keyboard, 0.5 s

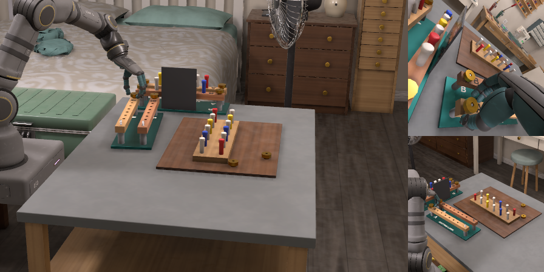R -198 584 1976, 0 100 0, 80 0 -60, 35, tips 12 16 104, 17 64 105, 3 62 105. Base. Camera 662, 1 34 94, 100 -2 0

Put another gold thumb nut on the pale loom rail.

> a1 r13 x1
